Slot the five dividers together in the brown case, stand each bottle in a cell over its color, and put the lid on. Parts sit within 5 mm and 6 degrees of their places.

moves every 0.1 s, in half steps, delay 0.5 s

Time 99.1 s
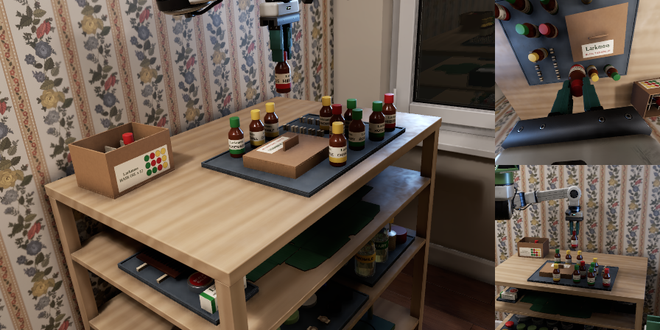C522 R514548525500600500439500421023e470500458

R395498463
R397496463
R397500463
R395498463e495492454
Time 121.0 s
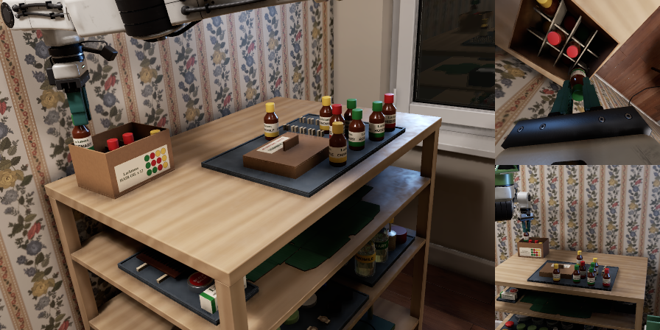C522 R404567488500600500513500401023e462506429

R500524500
hold
R500502500
hold
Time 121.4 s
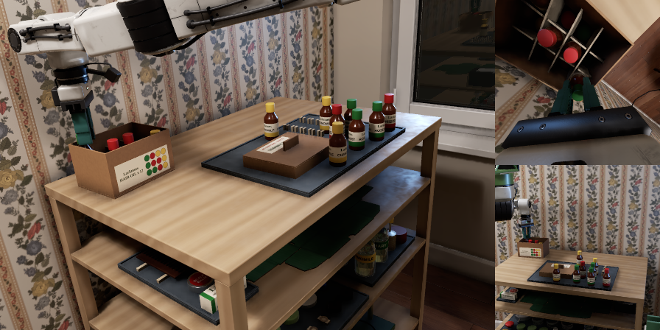C522 R404579488500600500513500401023e463511431

hold
R500500500500500500510
R500500500500500500505
hold
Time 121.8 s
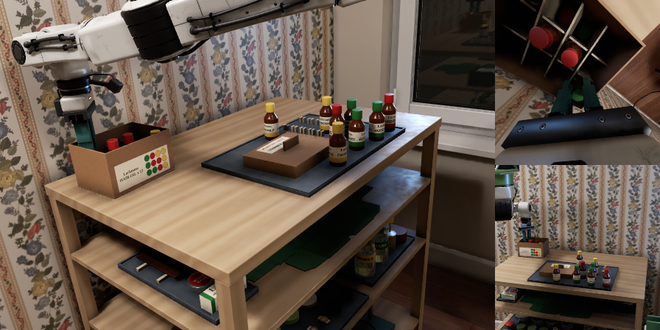C522 R404583488500600500513500401023e464514432

hold
hold
hold
hold
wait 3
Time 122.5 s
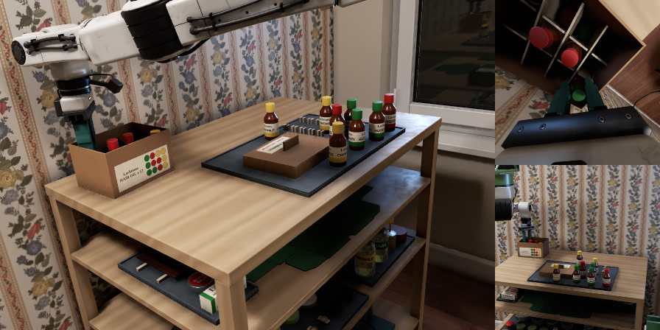C522 R404583488500600500513500401030e464514433

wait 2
R500472500
R504442501e491468484
R522416504500502500500e488458467
R545412511500504500514e488462457
R580440518500510500500
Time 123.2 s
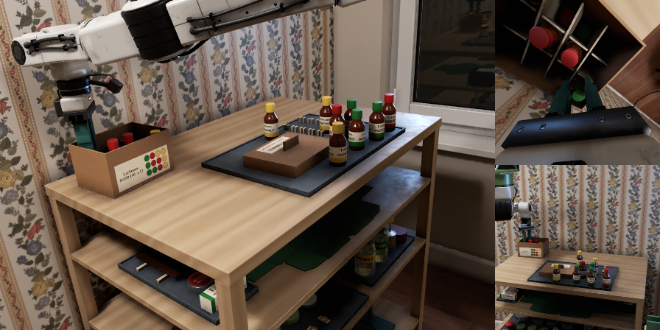C522 R404583488500600500513500401028e464514433

R611476526500514500500
R625496529500516500500
R627500529500516498500e501514476
R629502530498514498500e502512492
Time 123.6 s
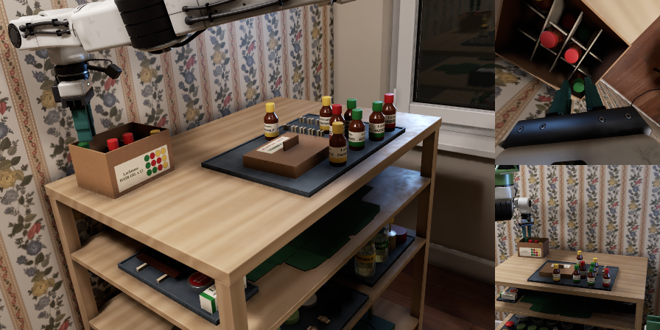C522 R405573489500600500513500401028e462509429

R628500532498514498500e502510500
R628500532500516498500e502512509
R628500532500516498500
R628500532500514498500
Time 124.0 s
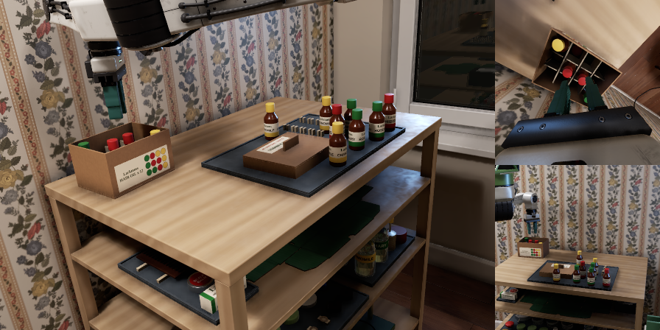C522 R426565493499600500504500400035e461509419

R626500531500514498500
R626500531500516498500e505508546
R626500531500516500500e507504556
R625500529500514500500e510506563
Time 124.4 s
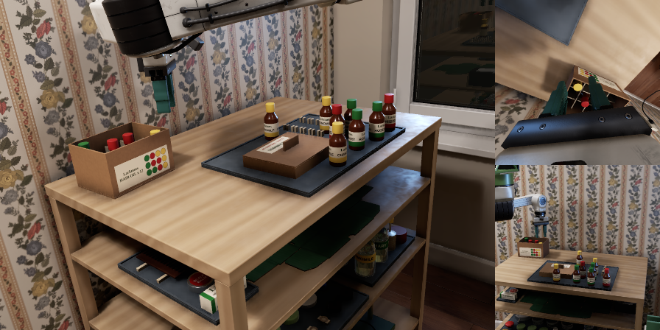C522 R452565499499600500493500400042e462511418

R625498529500514498500e515508570
R625498529498514498500e519510577
R626498531500516500500e526506587
R626500531500516500500e531506590
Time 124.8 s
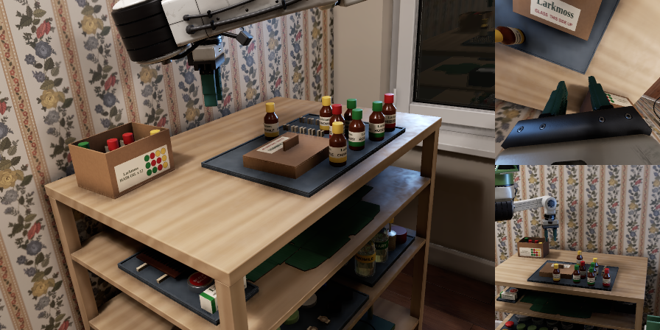C522 R478565506500600500483500402042e463514425

R625500529500516498500e540506594
R623500529500514498500e547506593
R617500527500514500500e549504589
R595502523500512500500e546502575
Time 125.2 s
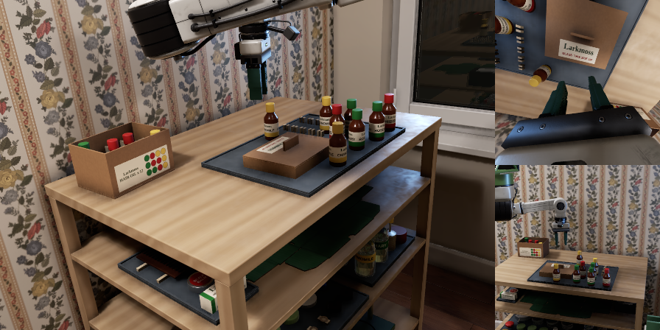C522 R504565512500600500472500404042e466515440

R568506518500510500500
R545514511500506498500
R531524506
R520530504
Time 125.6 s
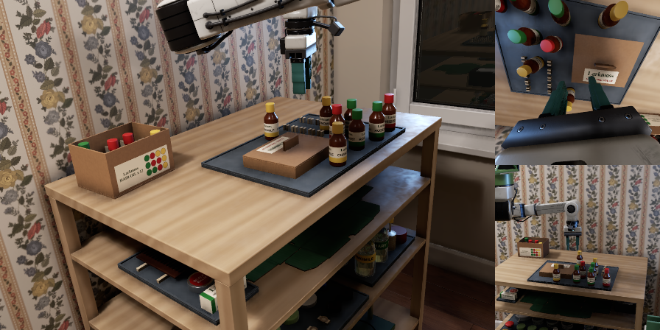C522 R530565518500600500462500408042e474516459

R512532502
R504520501
R500508500
hold
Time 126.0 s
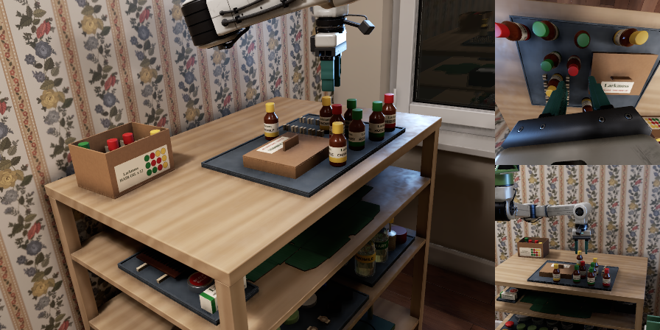C522 R546567522500600500455500411042e482517472

hold
hold
R498516498
R499534496502502502500
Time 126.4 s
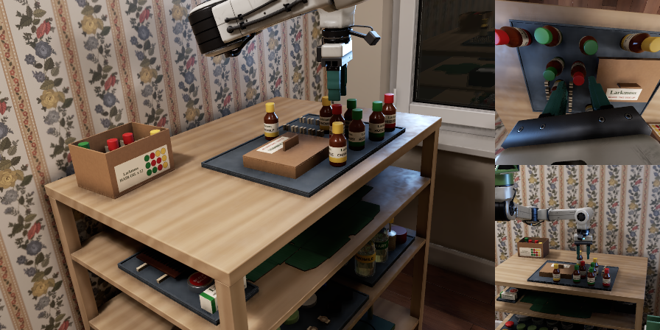C522 R549573523500600500455500411042e484521472

R499544496
R500538498e501514494
R498524500
hold
R500500500
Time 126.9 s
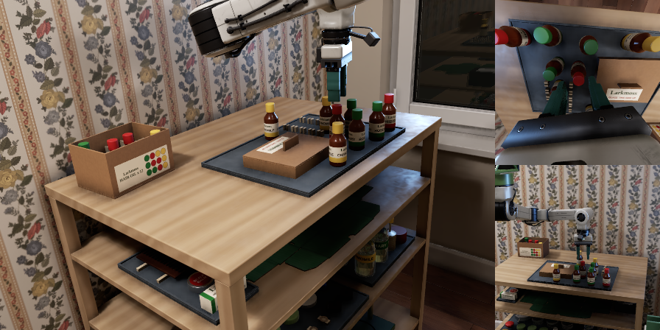C522 R549574523500600500455500411042e484521472

R502498500500500500460
R502498500500500500460
R500500500500500500460
hold
